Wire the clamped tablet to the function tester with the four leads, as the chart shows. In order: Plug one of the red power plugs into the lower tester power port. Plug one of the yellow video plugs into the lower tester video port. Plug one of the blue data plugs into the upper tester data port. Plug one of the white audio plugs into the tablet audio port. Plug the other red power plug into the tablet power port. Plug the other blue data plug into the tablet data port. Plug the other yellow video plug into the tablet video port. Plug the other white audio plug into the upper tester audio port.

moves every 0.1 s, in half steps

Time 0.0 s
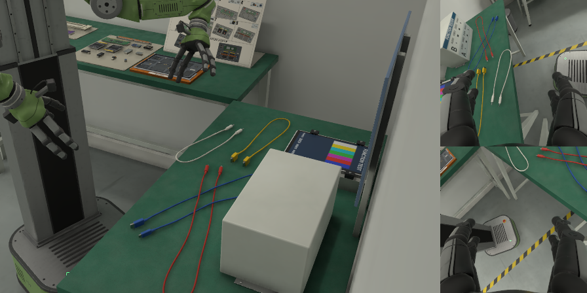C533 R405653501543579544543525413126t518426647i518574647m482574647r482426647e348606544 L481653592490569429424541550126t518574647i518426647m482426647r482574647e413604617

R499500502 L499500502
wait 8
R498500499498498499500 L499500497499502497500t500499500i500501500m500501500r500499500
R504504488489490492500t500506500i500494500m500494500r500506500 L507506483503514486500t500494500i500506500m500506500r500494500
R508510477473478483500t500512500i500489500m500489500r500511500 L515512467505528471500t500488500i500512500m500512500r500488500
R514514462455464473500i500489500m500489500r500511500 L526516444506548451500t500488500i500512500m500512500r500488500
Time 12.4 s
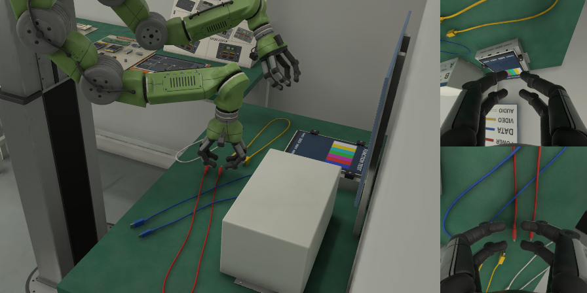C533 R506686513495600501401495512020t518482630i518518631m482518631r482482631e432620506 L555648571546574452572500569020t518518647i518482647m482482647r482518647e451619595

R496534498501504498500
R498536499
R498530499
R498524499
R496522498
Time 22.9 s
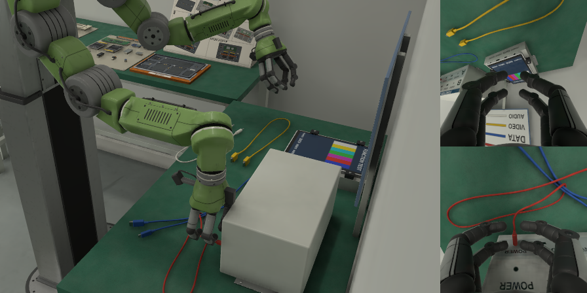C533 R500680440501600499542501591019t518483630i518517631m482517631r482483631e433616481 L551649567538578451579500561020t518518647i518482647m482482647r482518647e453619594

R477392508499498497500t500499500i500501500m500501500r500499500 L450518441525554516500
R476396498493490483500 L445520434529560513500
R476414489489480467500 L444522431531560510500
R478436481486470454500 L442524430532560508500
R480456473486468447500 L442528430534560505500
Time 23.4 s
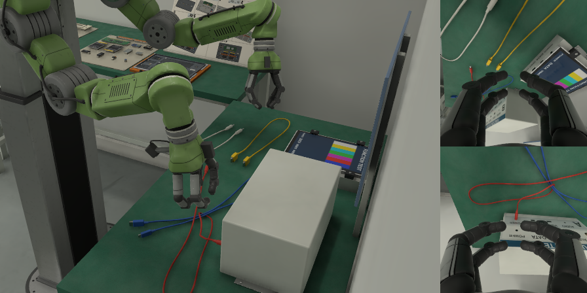C533 R495654437530595492526500597021t518482630i518518631m482518631r482482631e420618487 L534657548502594466600499505020t518518647i518482647m482482647r482518647e460616589

R481466472488468443500 L447540426534560500500
R485470474491470445500 L454552425531560497500
R488476480494476456500 L461568424529558493500
R491482486495482468500 L470574429525552491500
R495490493499490481500 L479564443519542490500
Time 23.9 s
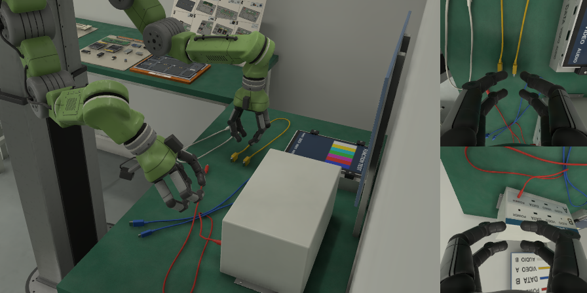C533 R493648432566575498504500600021t518482630i518518631m482518631r482482631e407624492 L524674529497600496588501453020t518518647i518482647m482482647r482518647e463617577

R498496499499498493500 L484546462512530491500
L490524481506514494500
hold
hold
hold
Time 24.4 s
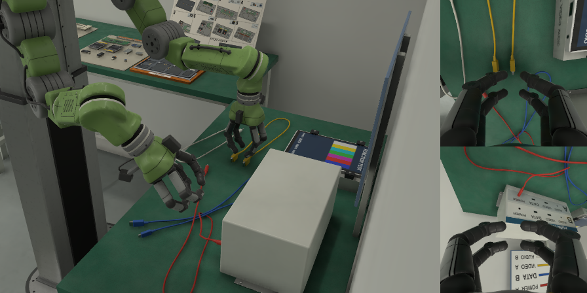C533 R493647432567574498504500600021t518482630i518518631m482518631r482482631e406624492 L522678525500600500583500445020t518518647i518482647m482482647r482518647e462618573

R499498502
L499500502
L499500502
hold
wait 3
R498498504 L500500504
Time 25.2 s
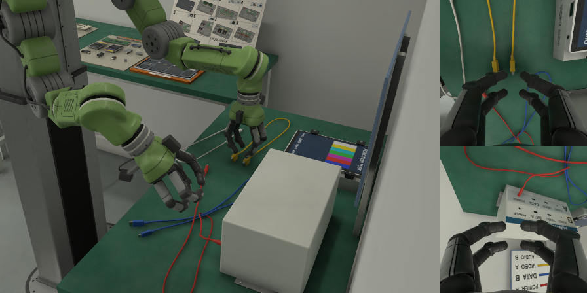C533 R493647432567574498504500600021t518482630i518518631m482518631r482482631e406624492 L522679525500600500584500445020t518518647i518482647m482482647r482518647e462619574

hold
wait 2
Rt500498502i500502502m500502502r500498502 L499498502
Rt500487511i500513511m500513511r500486511
Rt500469517i500534517m500534517r500466517
Rt500456515i500544515m500544515r500456515
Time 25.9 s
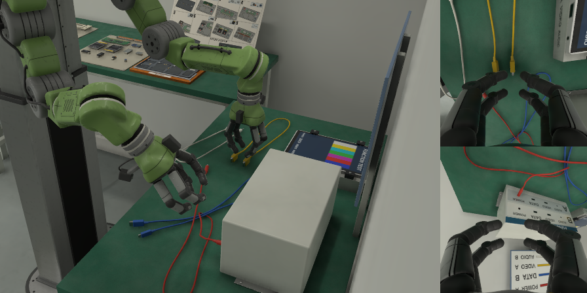C533 R493647432567574498504500600046t518469641i518531641m482531641r482469641e406624492 L523679525500600500584500445020t518518647i518482647m482482647r482518647e462619574

Rt500461506i500539506m500539506r500461506
Rt500473499i500527499m500527499r500473499
hold
hold
hold
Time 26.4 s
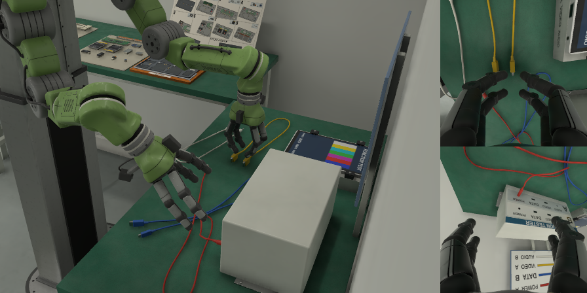C533 R493647432567574498504500600126t518427646i518573647m482573647r482427647e406624492 L523679525500600500584500445020t518518647i518482647m482482647r482518647e462619574

hold
L498518499500490500500
L498536495499480502500
L498536495499484502500
L498530499500492500500
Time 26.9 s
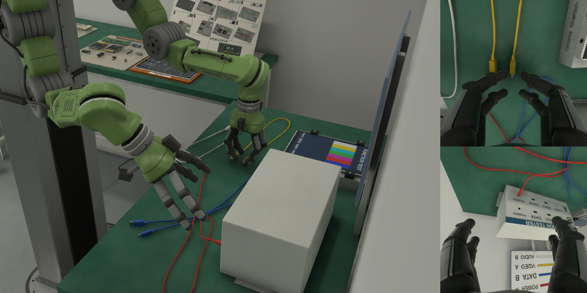C533 R493647432567574498504500600126t518426646i518574647m482574647r482426647e406624492 L522685524499600500589501454020t518518647i518482647m482482647r482518647e463619573

L497526501
L497524501
L497514501
hold
L499498502
